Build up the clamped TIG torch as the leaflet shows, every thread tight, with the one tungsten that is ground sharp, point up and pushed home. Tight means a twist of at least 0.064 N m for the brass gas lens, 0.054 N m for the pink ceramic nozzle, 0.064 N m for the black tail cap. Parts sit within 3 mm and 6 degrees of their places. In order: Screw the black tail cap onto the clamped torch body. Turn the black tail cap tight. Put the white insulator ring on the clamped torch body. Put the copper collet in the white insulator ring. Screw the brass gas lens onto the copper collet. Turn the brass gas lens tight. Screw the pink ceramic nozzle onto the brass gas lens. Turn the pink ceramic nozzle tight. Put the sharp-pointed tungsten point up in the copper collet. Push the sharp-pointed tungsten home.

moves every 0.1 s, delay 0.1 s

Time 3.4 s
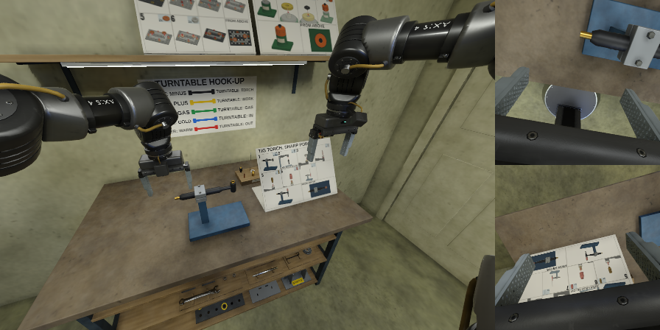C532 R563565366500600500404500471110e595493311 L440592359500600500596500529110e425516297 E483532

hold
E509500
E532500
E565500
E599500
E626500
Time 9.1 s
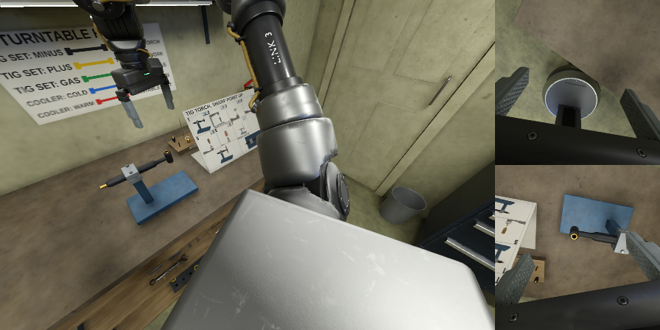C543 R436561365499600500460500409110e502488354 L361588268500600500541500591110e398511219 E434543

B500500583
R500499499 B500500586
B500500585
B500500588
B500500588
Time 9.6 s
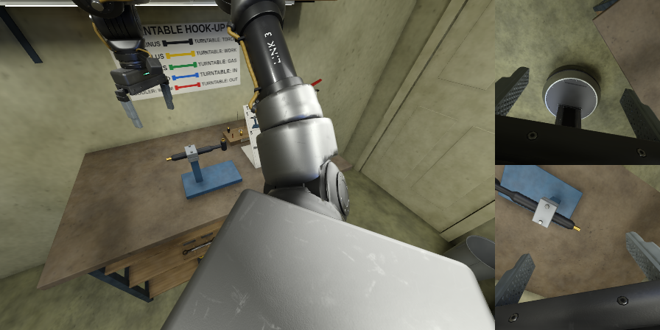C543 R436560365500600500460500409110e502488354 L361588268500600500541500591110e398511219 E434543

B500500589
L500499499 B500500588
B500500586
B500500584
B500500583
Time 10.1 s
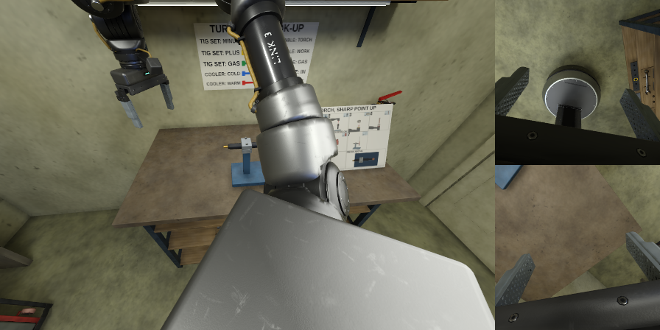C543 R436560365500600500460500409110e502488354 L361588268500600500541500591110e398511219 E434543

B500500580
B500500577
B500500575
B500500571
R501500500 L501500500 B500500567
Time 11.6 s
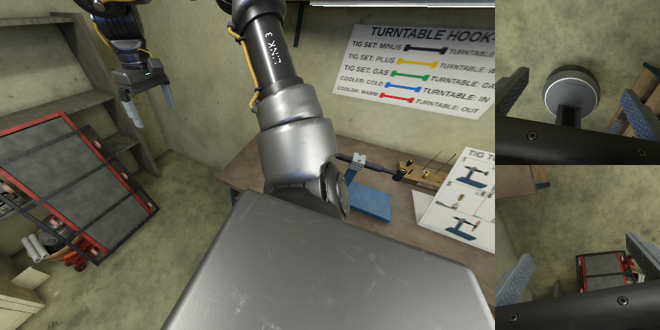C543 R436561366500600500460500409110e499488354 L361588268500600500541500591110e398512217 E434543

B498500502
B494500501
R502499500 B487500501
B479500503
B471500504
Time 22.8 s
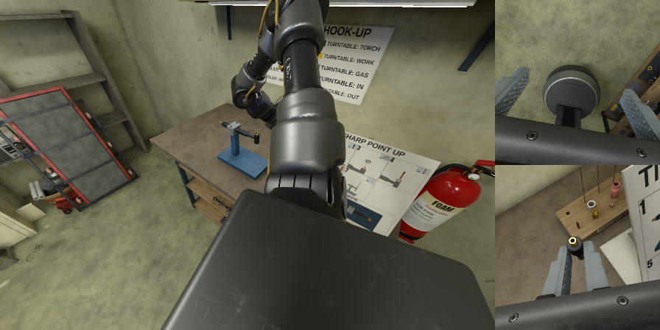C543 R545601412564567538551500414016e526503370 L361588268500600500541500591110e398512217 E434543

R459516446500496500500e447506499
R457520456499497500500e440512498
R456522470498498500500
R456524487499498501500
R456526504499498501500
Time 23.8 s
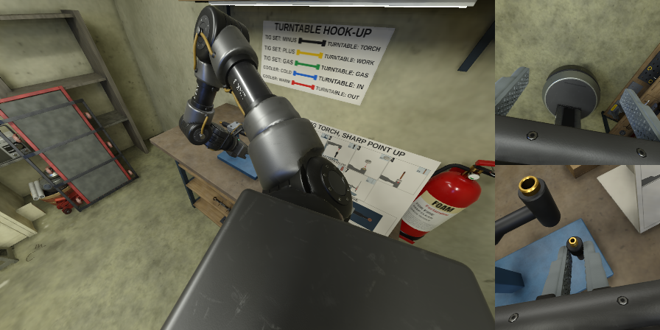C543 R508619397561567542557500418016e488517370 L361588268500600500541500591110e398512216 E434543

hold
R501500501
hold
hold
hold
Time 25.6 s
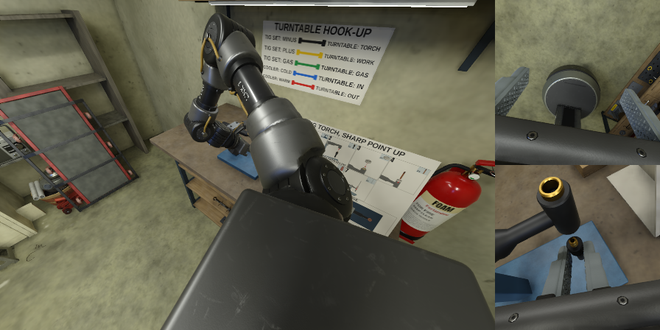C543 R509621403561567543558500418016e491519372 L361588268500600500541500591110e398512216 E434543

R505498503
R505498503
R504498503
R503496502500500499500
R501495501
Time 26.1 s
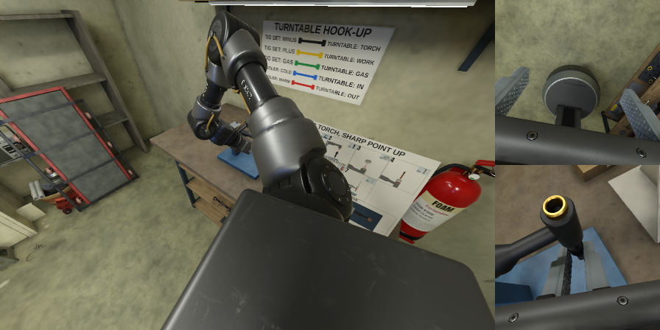C543 R512620404561567543558500418016e493518373 L361588268500600500541500591110e398512216 E434543

R500494500
R500495500
R500496500500498500500
R500498500500492500500
R500498500500485500500
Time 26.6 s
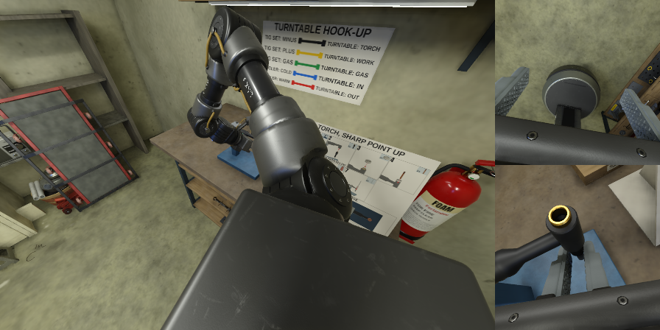C543 R512618405560567544559500420016e494517372 L361588268500600500541500591110e398512217 E434543

R500498500500482500500
R500498500500481500500
R501498500500482499500
R501498500500482499500
R501498501500482500500
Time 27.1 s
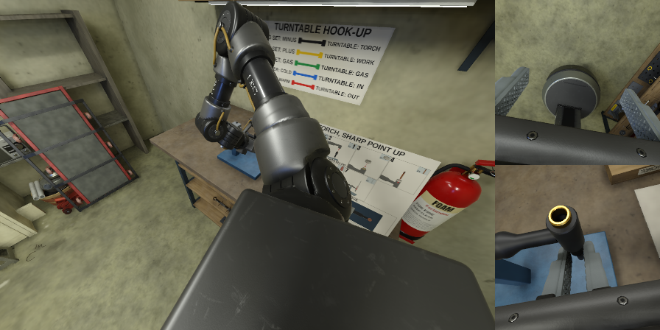C543 R512618404543567560581500442016e498514373 L361588268500600500541500591110e398512216 E434543

R500498501500481500500
R501498501501481499500
R501498501501482499500
R501498501500482499500
R500499501500483500500
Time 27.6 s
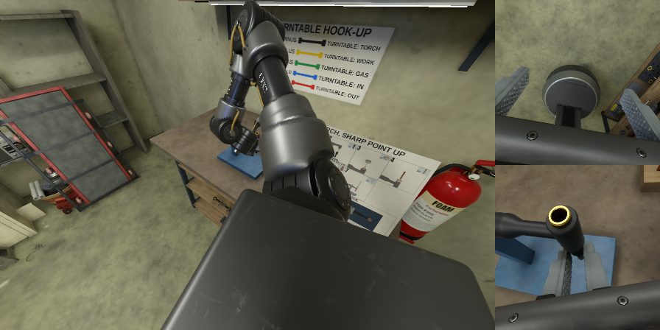C543 R512618404522567571596500471016e508514375 L361588268500600500541500591110e398512216 E434543

R500501501501489500500
R500502501
hold
hold
hold
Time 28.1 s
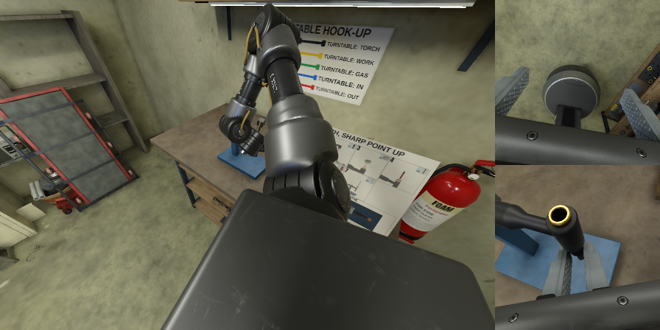C543 R512618404512566574599500484016e517516377 L361588268500600500541500591110e398512217 E434543

hold
R500500500
hold
hold
hold
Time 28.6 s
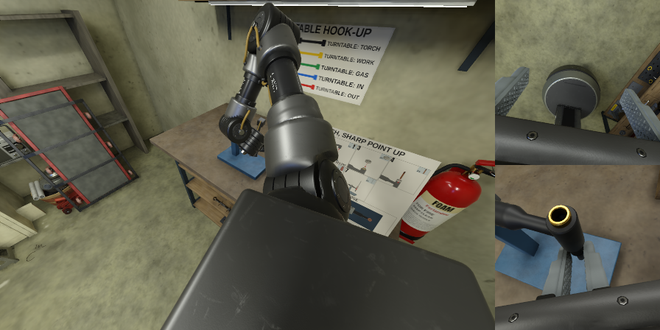C543 R512618404512566574599500484016e517515376 L361588268500600500541500591110e398512216 E434543

hold
R500500500500500500510
R500500500500500500509
hold
hold
R500500500
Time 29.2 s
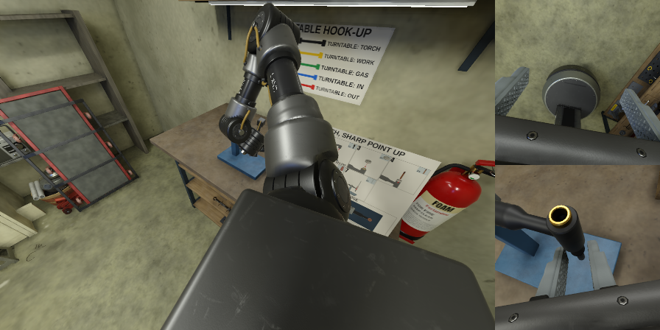C543 R512618404512566574599500484025e517516377 L361588268500600500541500591110e398512216 E434543

R500500500
R501502501500503500500
R502506504501508500500
R504511507502516499500
R506516510503524498500
R506517511504527498500
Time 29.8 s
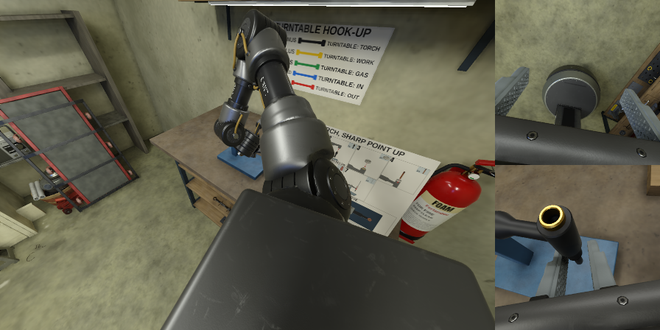C543 R513621406524565572595500469025e509518377 L361588268500600500541500591110e398512217 E434543

R506514509504524499500
R505509505502517499500
R503504502
R501501500500502500500
hold
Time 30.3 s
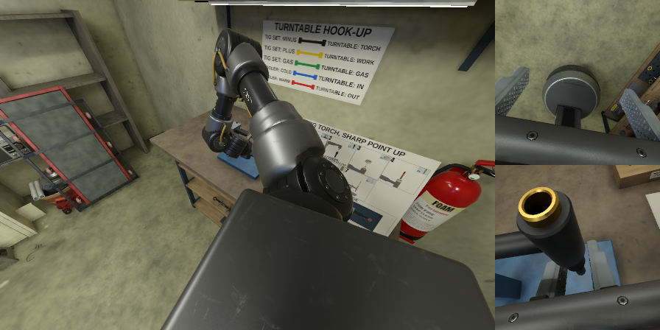C543 R516626410546561564581500442025e495525376 L361588268500600500541500591110e398512216 E434543

hold
hold
hold
R504499500500500500487
R505499498
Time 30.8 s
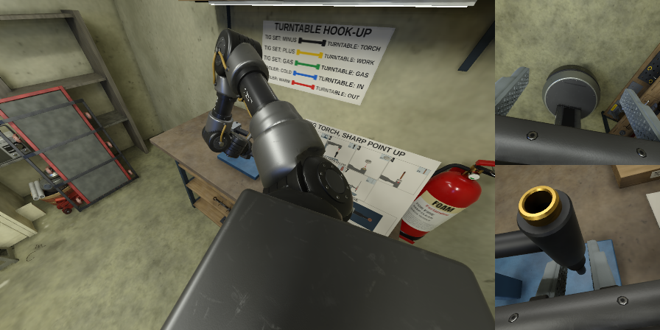C543 R516626410546562564582500442025e496525376 L361588268500600500541500591110e398512216 E434543

R497500489
R488500480
R486499484
R490498496
R501499512
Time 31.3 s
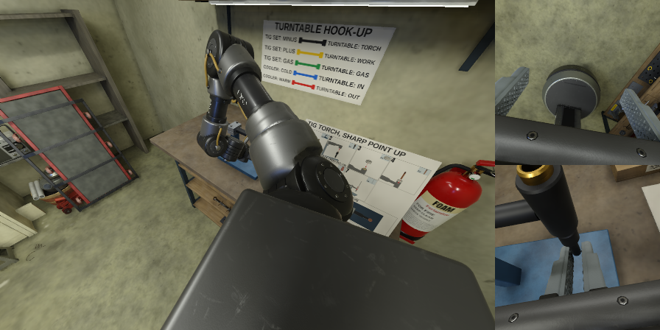C543 R512626405546561564582500442012e491526374 L361588268500600500541500591110e399512216 E434543

R512500522
R515501518
R510501505
R499499490
R490499480
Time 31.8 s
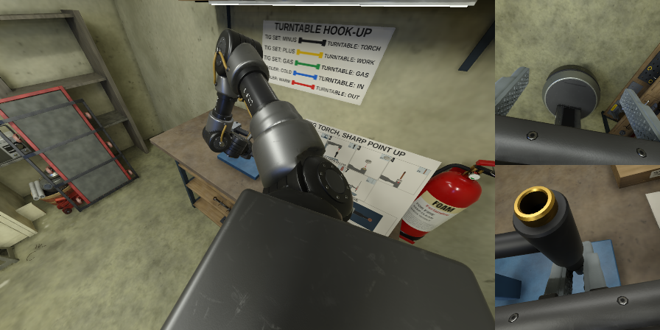C543 R516626409546561564581500442012e496525376 L361588268500600500541500591110e398512216 E434543

R486499484
R490498497
R502499513
R512500523
R515501518
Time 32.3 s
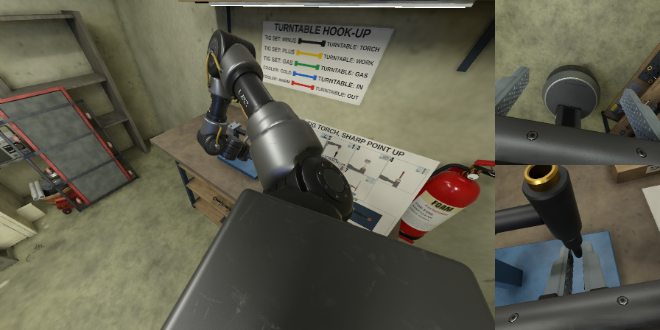C543 R513626408546561564581500442013e491526375 L361588269500600500541500591110e398512217 E434543

R510501505
R499499490
R490499480
R486499484
R490499496
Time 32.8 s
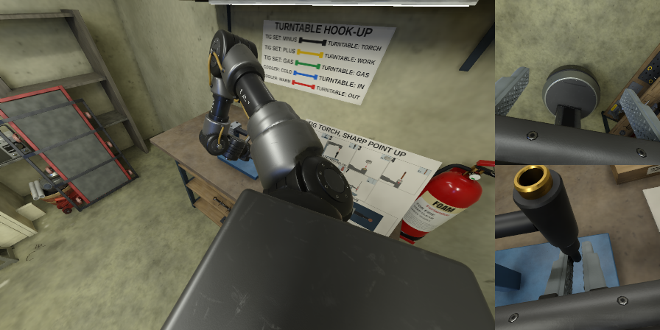C543 R513626405546561564582500442012e493526375 L361588268500600500541500591110e398512216 E434543

R501499513
R512500522
R515500518
R510501505
R498499489
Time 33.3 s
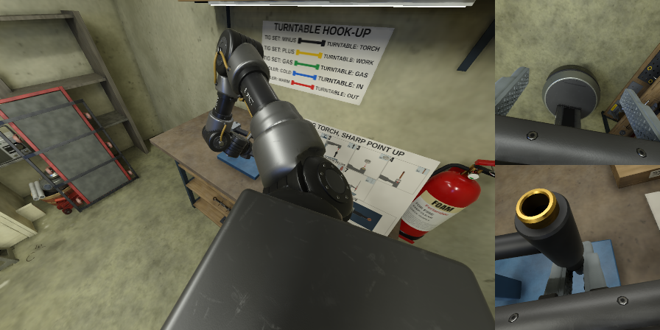C543 R515626410545562564581500442013e496525376 L361588268500600500541500591110e398512217 E434543

R490499479
R486499484
R490499497
R502499513
R512500522
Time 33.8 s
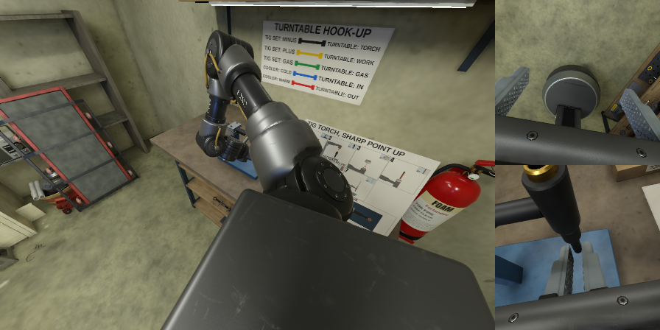C543 R512626406546561564581500442013e490526375 L361588269500600500541500591110e398512217 E434543

R515501518
R510501505
R498500489
R489499479
R486498483
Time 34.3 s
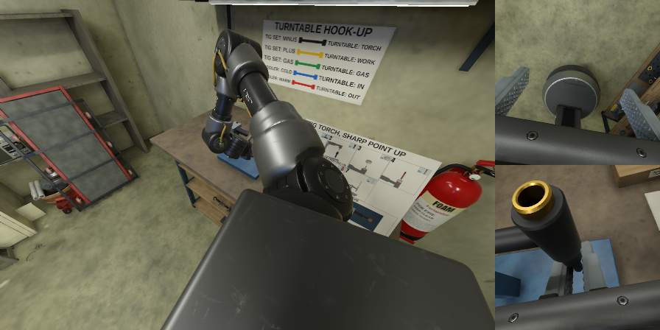C543 R515626407546562564582500442012e496526375 L361588268500600500541500591110e398512216 E434543

R490499497
R502500513
R512501523
R515501518
R510501505
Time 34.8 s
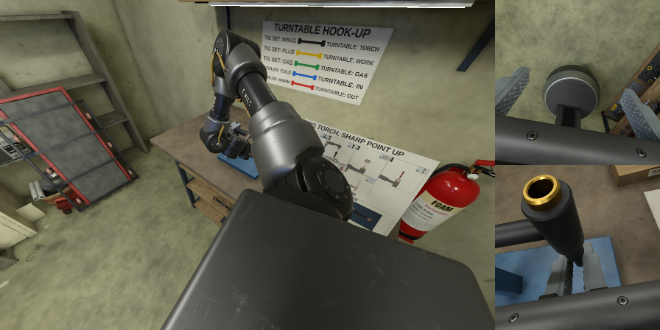C543 R515626410546561564581500442012e494526376 L361588269500600500541500591110e398512217 E434543

R498500489
R489499479
R486498483
R490499496
R502499513
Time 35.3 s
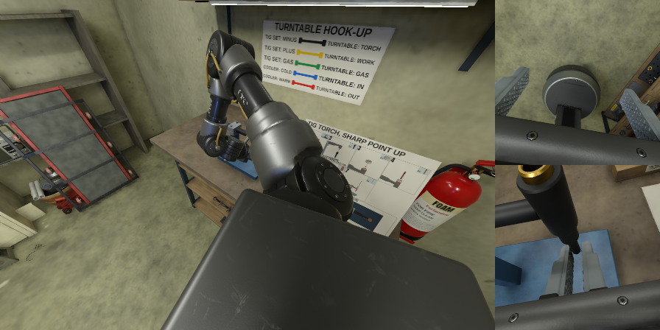C543 R512626405546561564582500442012e491526375 L361588268500600500541500591110e398512217 E434543

R512501523
R515501518
R510501505
R498500488
R489499479
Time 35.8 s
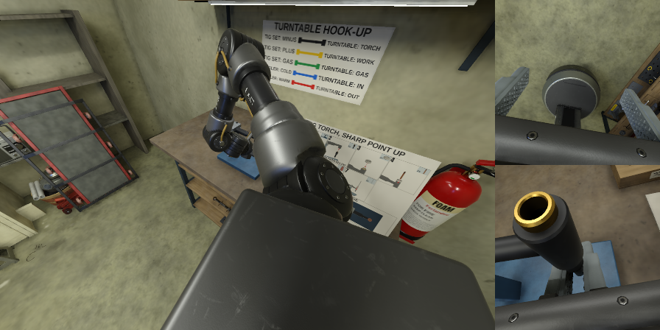C543 R516626409546562564581500442012e497525376 L361588268500600500541500591110e398512216 E434543

R486499483
R490499496
R502499513
R512500523
R514501518
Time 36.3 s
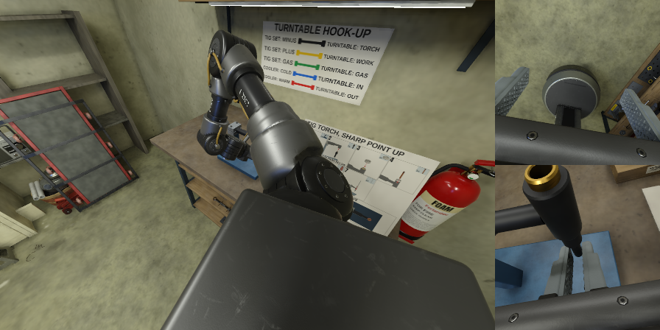C543 R513626408546562564581500442013e492526376 L361588269500600500541500591110e398512217 E434543

R510502505
R498500488
R488499478
R486498483
R490499496
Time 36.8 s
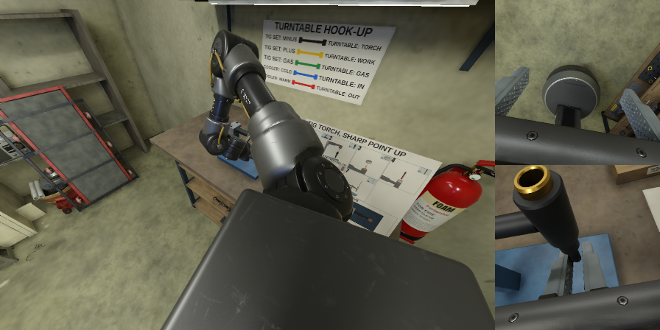C543 R513626405546562564582500442012e494526375 L361588268500600500541500591110e398512216 E434543

R502499513
R512501522
R514501518
R511501506
R498500488
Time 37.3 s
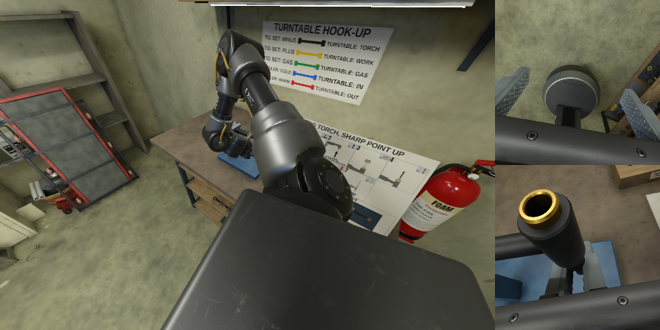C543 R516626410546562564581500442012e497526377 L361588268500600500541500591110e398512216 E434543

R488498478
R485498482
R489498495
R501499512
R510501522
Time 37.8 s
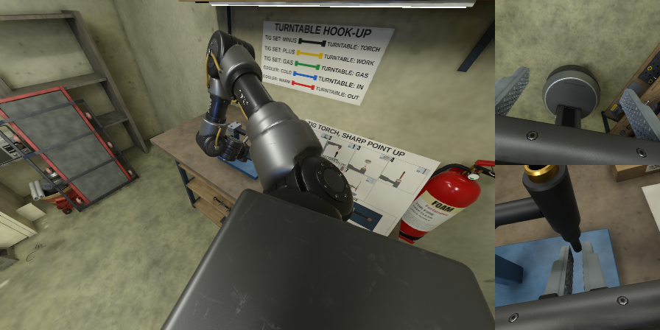C543 R512626406546561564581500442013e491526375 L361588269500600500541500591110e398512217 E434543

R510501520
hold
hold
hold
hold
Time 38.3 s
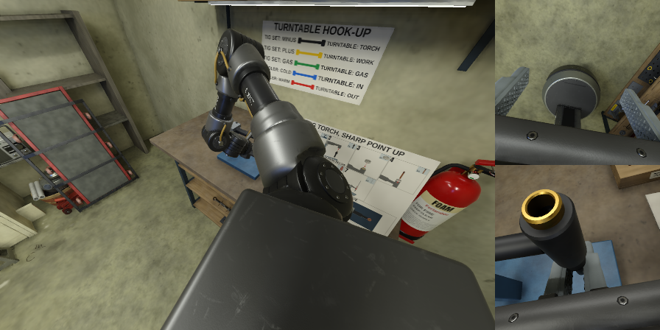C543 R515626410546562564581500442013e497526377 L361588268500600500541500591110e398512217 E434543

R499500501
R501500500
hold
R501500500
hold
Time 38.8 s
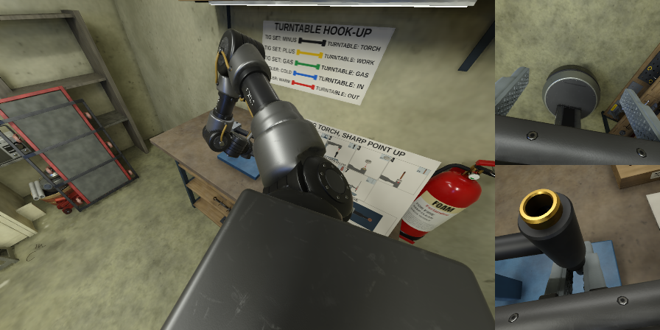C543 R516626410546561564582500442012e497526377 L361588268500600500541500591110e398512216 E434543

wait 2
R503500499
R504500497
R497500488e485499495
R488499480e474500491
R485499482
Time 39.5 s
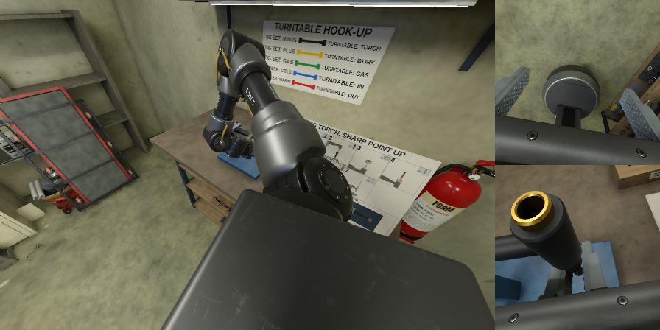C543 R516626409546561564582500442013e496526376 L361588268500600500541500591110e398512216 E434543

R488498494
R501498511
R512500522
R515501519
R511502506
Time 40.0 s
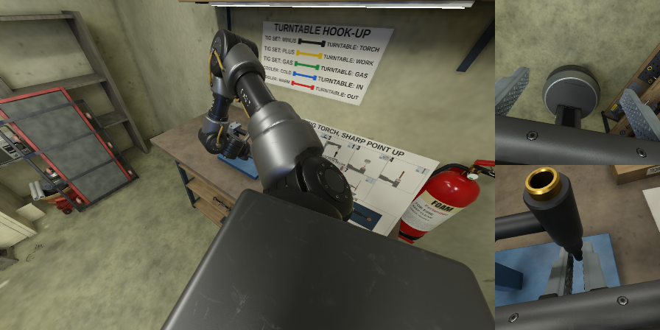C543 R514626409546562564581500442012e495525377 L361588269500600500541500591110e398512217 E434543

R499501489
R489499479
R485498482
R489498495
R501499512
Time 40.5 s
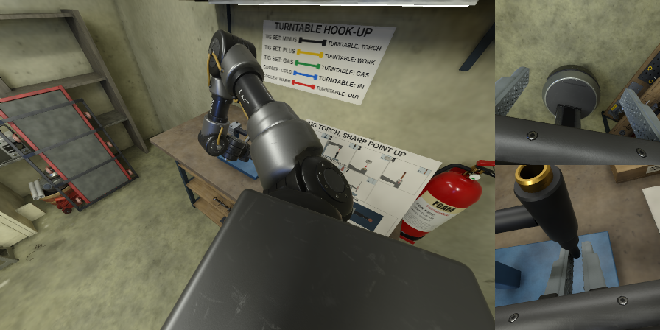C543 R513626405546562564582500442012e491526374 L361588268500600500541500591110e398512216 E434543

R512501523
R515501519
R511501505
R499501488
R489499479
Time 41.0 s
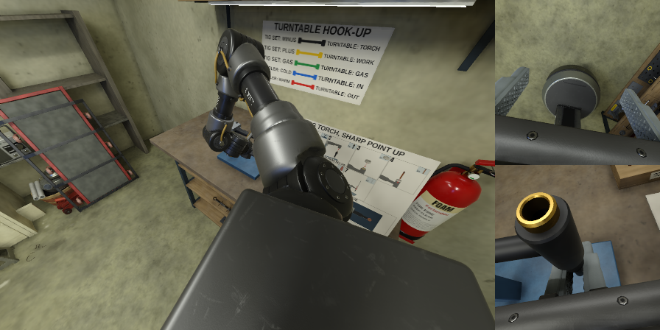C543 R516626410545562564582500442012e497525376 L361588268500600500541500591110e398512216 E434543

R485499482
R489498495
R502499513
R513500523
R516501519
